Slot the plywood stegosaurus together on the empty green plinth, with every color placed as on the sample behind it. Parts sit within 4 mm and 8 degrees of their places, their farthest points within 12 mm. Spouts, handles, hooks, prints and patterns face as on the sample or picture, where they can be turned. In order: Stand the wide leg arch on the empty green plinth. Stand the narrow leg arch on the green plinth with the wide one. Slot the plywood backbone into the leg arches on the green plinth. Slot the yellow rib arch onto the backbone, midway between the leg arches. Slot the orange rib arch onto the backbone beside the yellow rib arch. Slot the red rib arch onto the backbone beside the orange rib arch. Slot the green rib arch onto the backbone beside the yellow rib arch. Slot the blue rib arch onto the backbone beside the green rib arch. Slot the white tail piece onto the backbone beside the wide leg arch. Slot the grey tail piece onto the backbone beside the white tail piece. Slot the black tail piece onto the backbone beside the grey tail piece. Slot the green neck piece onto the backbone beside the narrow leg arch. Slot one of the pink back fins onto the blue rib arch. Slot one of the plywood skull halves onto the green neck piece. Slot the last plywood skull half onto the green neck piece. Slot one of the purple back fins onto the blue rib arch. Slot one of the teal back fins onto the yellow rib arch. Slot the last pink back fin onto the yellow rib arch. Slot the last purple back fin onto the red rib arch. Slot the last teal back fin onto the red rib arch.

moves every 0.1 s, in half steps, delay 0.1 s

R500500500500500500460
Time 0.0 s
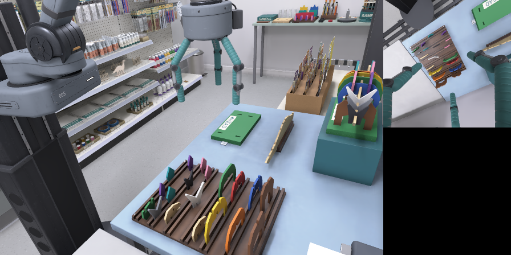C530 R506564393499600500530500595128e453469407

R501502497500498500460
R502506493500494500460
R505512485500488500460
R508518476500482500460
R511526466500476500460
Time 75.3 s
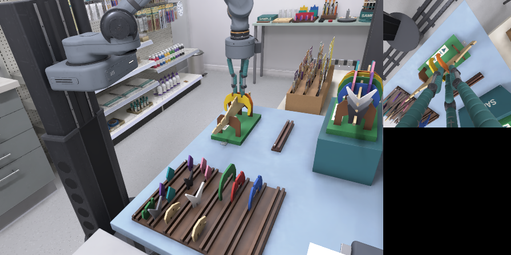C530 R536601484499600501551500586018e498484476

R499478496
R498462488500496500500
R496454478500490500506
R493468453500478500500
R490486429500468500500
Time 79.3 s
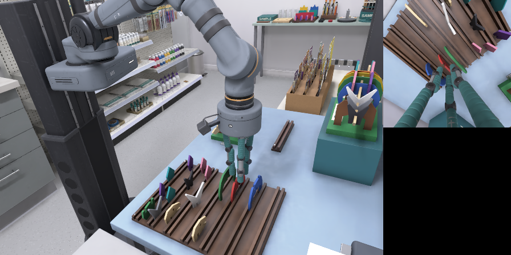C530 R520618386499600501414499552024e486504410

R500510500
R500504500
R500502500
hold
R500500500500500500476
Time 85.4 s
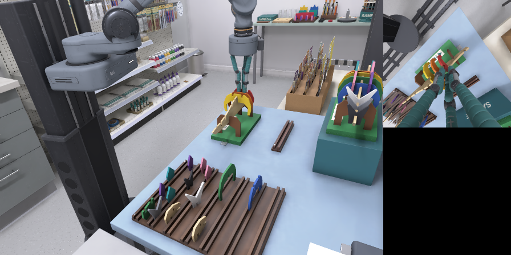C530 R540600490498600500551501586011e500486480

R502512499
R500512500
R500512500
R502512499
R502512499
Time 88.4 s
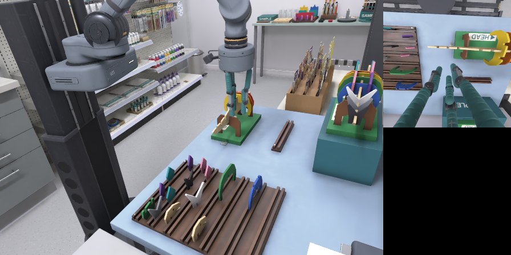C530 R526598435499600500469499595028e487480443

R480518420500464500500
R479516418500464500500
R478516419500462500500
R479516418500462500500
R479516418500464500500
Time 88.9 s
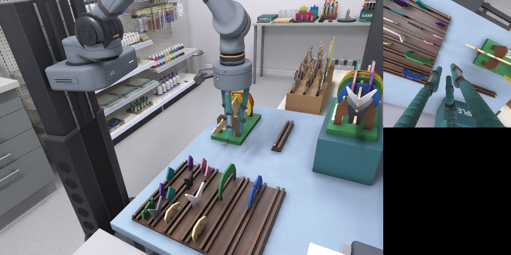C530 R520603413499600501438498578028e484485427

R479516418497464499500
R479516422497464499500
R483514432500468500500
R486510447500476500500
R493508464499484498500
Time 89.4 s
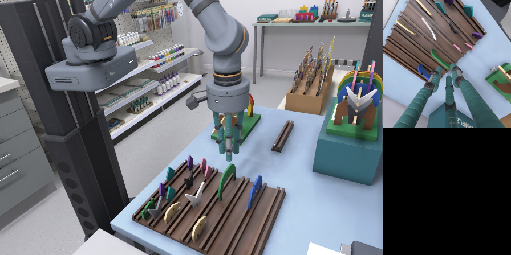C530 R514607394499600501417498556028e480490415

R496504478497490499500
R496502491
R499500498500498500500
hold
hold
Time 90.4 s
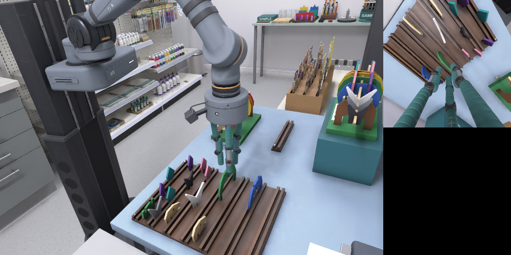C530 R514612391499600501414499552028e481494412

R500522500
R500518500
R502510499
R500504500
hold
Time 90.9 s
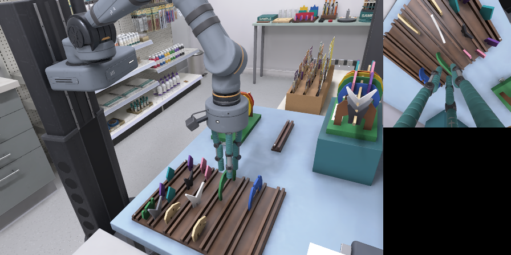C530 R514616391499600500414499552028e482497411

R500500500
hold
R500500500500500500472
hold
hold
hold
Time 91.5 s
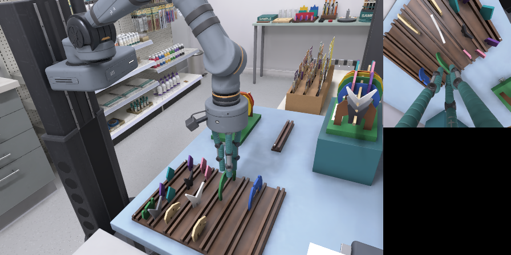C530 R514616391499600500414499552013e482497411

hold
hold
hold
hold
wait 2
R500492500
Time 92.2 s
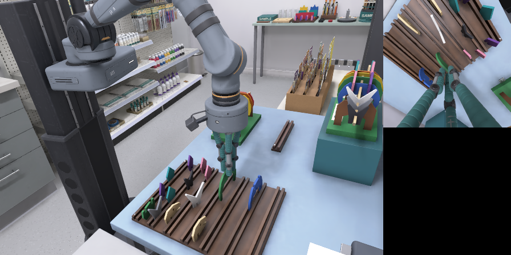C530 R514616391499600500414499552011e482497411

R500480500
R500462500
R500450504500498500500
R503450531501484502500
R511458556501470502500
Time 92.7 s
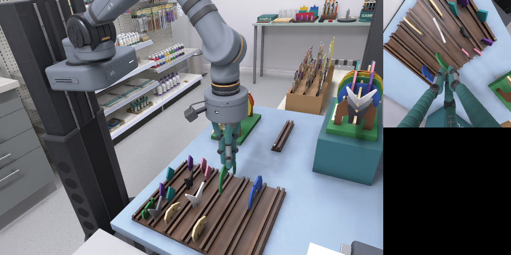C530 R514607392500600500413500550011e479489415

R514464565500466500500
R513470562500466500500
R511472558501468502500e495480536
R511472558501468502500
R509472558502468499500
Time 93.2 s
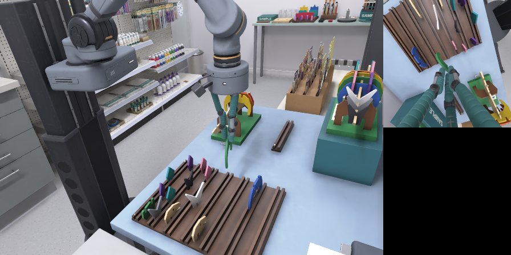C530 R517597409499600500402499520011e479482426

R511472562502468499500
R512470560501468502500
R511472558501468502500
R512472560500468500500
R512472560500468500500
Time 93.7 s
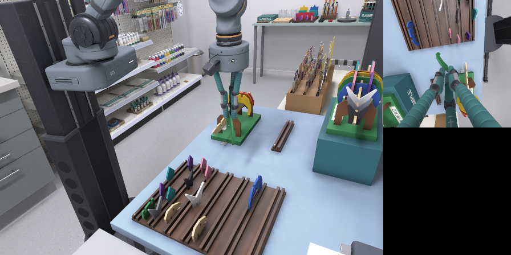C530 R521589425499600500401499489011e477476437

R510476560503468501500
R511482558503470501500
R511486558500470500500
R512488560500468500500
R510488560500468500500
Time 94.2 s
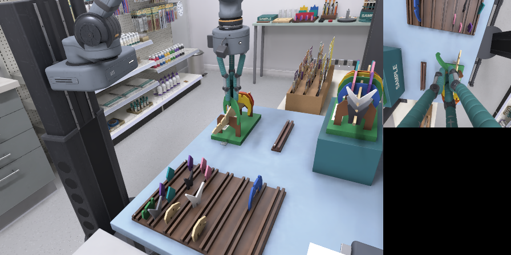C530 R524584441499600500409499459011e478474446

R512488560500468500500
R511492558502468499500
R511496558502468499500
R512504560500468500500
R512512560500468500500
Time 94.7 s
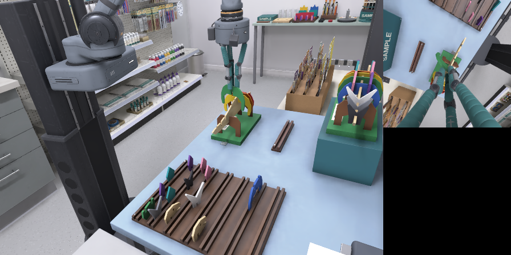C530 R527582458499600500426499433011e480473456

R512518560500468500500
R511520556502470499500
R508528544502476499500
R506536532500482500500
R505532518
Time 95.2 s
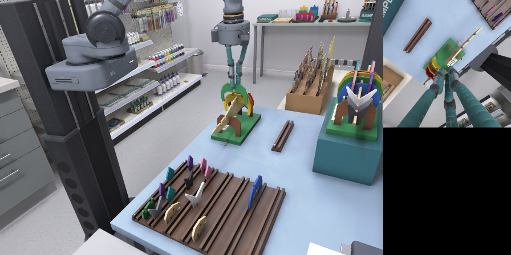C530 R530588472499600500446499416011e486478464

R502522506
R498512501502500499500
hold
hold
hold
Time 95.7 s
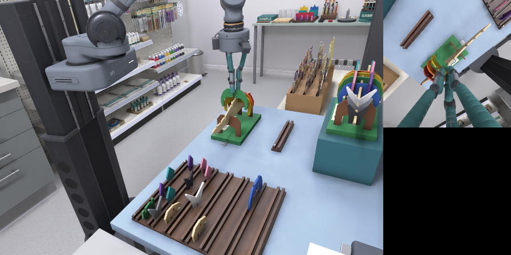C530 R530592474499600500448500414011e487479464

R502504499
R502510499
R500514500
R500516500
R500514500
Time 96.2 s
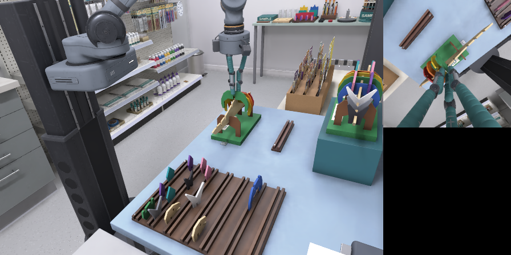C530 R530595474499600500448500414011e489481465

R500512500
R500512500
R500512500
R502512499
R502512499
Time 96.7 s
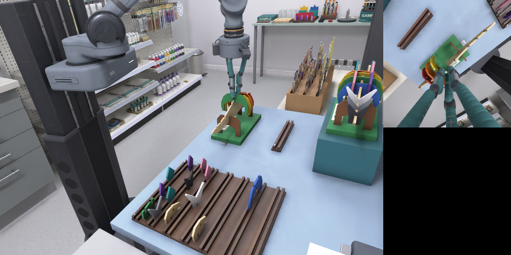C530 R530598473499600500448500414011e490482465

R500512500
R500512500
R500512500
R502512499
R502512499
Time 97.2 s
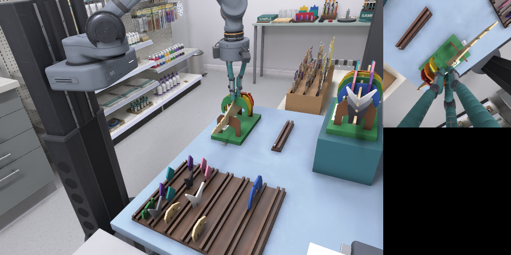C530 R530600473499600500448500414011e491484465

R500510500
R500508500
hold
hold
R500504500
R500500500500500500510
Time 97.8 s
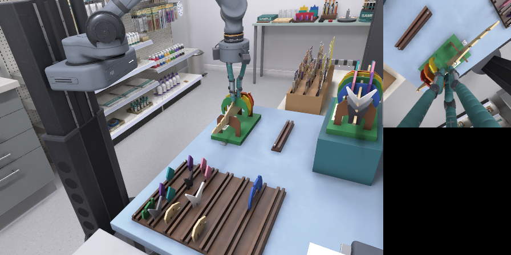C530 R530601474499600500448500414011e491484465

R500500500500500500507
hold
hold
R500498500
R502490499
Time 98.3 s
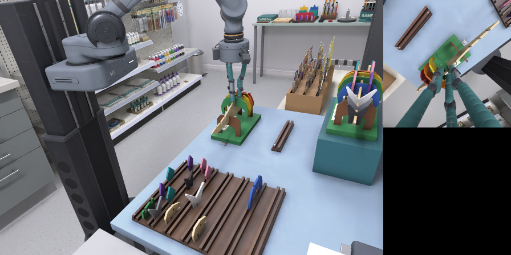C530 R530601474499600500448500414018e491484465

R502478499
R501462491500504500500
R500454478500510500510
R499472453500522500500
R500494432498532501500
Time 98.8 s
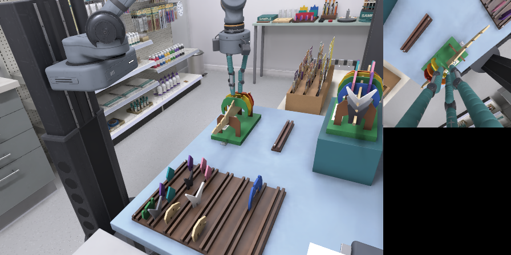C530 R530592468500600500441500419026e487479461

R501508423500536500500
R502514422500536500500
R501516423500536500500
R501516425500536500500
R501516425500536500500
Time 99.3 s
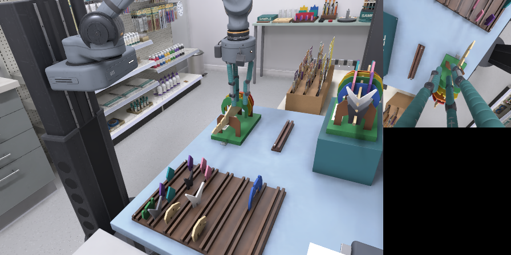C530 R530596447499600501417500445028e488481449

R502516422498536501500
R502516422498536501500
R501516425499536498500
R501516423499536498500
R501514423498536501500
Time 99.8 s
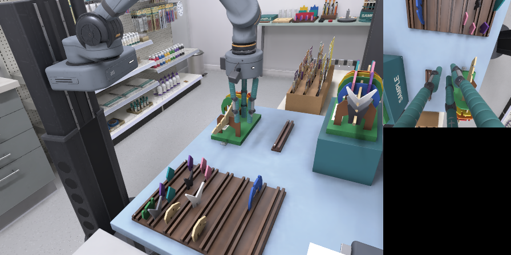C530 R531600428499600501404499473028e488485438

R501514425498536501500
R501516425499536498500
R501516423499536498500
R501516423500536500500
R501516425500536500500
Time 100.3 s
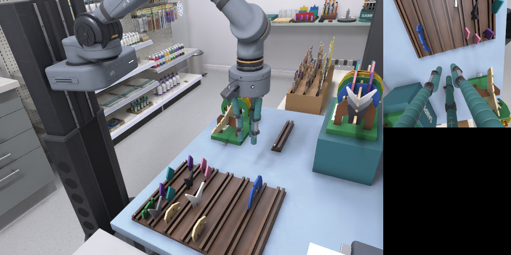C530 R531604404499600501401499512028e489494423

R501516425498536501500
R501516425497536499500
R502516426497536499500
R501512435497530499500
R502510448500524500500
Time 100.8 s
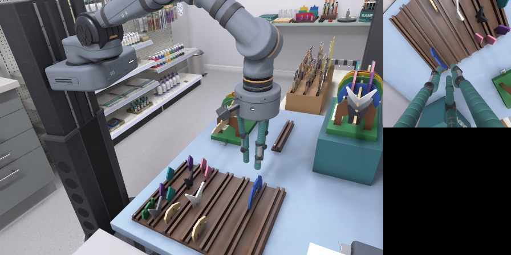C530 R531609384499600501410499544028e489504412

R502506465500516500500
R500504478497510499500
R501502491
hold
hold
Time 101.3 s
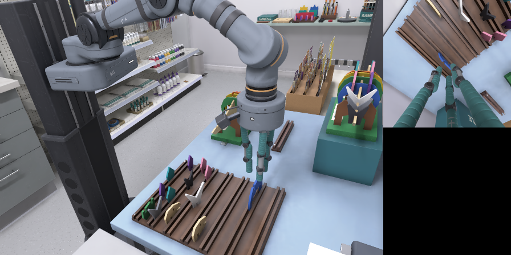C530 R531610379499600500415499552028e489508410

R500510500
R500520500
R500524500
R500522500
R500522500
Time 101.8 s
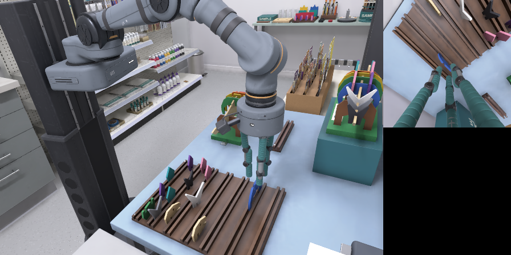C530 R531614379499600500414499552028e490511409

R502524499
R500520500
R500510500
R500504500
hold
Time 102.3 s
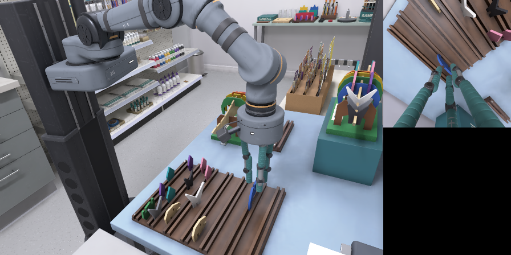C530 R531618379499600500414499552028e490514409

hold
R500500500500500500472
hold
hold
hold
hold
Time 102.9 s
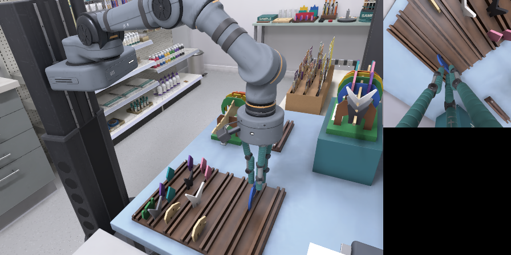C530 R531618379499600500414499552012e490514409

hold
hold
hold
hold
hold
R500492500
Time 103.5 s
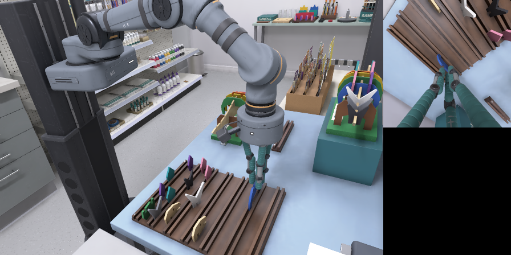C530 R531618379499600500414499552011e490514409

R500480500
R500462500
R500450504500496500500
R498452533503484501500
R497462559501470502500
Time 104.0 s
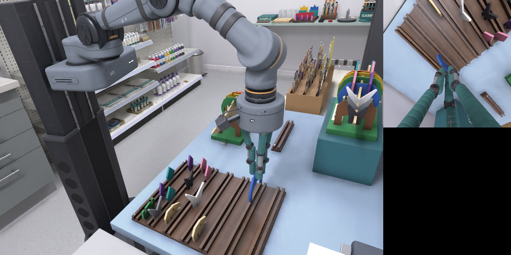C530 R531608382500600500412499547011e489505411

R497470570500466500500
R496476568501468502500
R496478562501468502500e491468531
R496480562503468501500
R494478564503468501500
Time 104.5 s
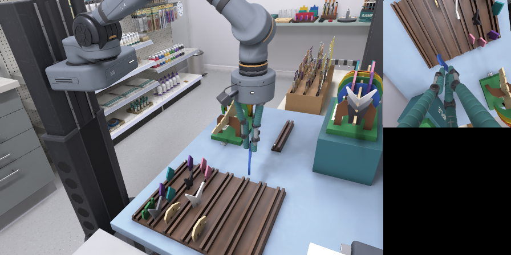C530 R530601400499600500401499517011e487493421

R497478565500468500500
R499478565500468500500
R498478563503468501500
R496478562503468501500
R496480563500468500500
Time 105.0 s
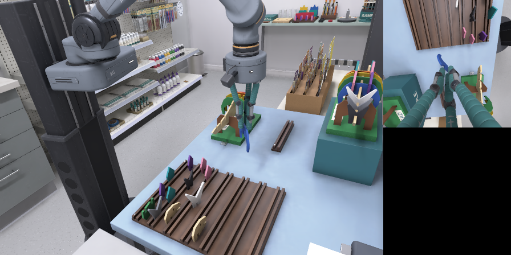C530 R529595417500600500401500486011e485485431

R497478565500468500500
R497478565501468502500
R496478563501468502500
R496480562501468502500
R496480563500468500500
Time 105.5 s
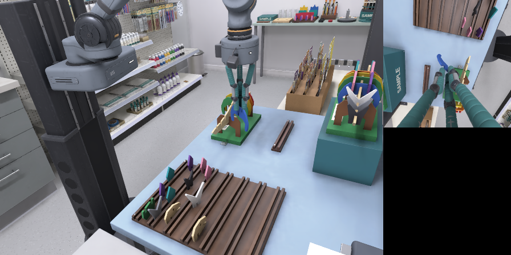C530 R528589435499600500410499456011e483479442

R496480563500468500500
R498480563501468502500
R496484563503468501500
R496490563502468499500
R496496563500468500500
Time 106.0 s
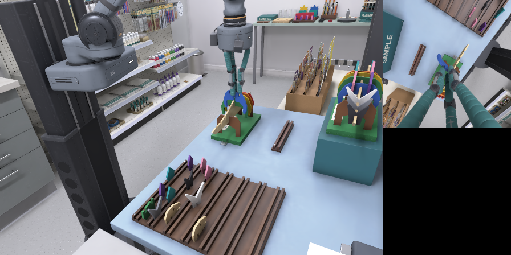C530 R527584453500600500428500430011e481475452

R496508563500468500500
R497522561501470502500
R499534548503476501500
R499540532502484499500
R499536515
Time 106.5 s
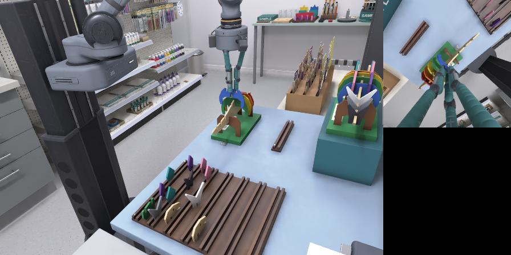C530 R527591467499600500448500415011e484477460

R500524504499498498500
R500510500
R500502500500500500500
hold
R500500500
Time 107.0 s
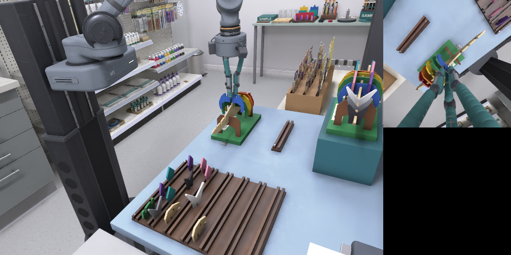C530 R527594468499600500449500414011e486479461

R500502500
R498506501
R498510501
R500514500
R500516500
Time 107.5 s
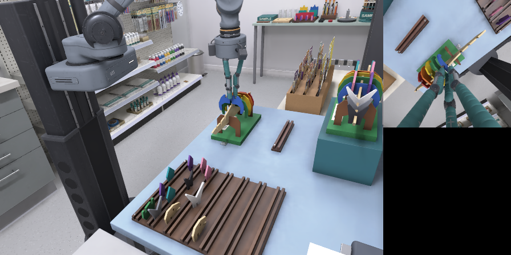C530 R527596468499600500448500414011e487480461

R500514500
R500512500
R500512500
R500510500
R500510500
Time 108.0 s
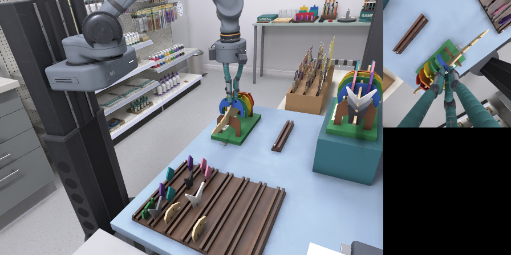C530 R527600468499600500448500414011e488482461

R500510500
R500510500
R500510500
R500510500
R500510500
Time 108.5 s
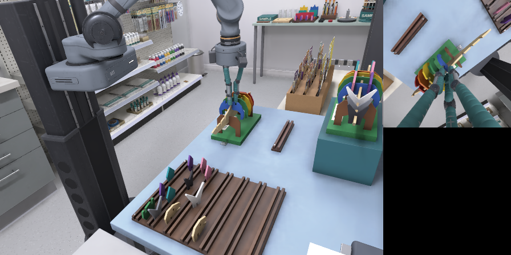C530 R527602468499600500449500414011e489483461

R500510500
R500510500
hold
hold
R500504500
R500500500500500500510
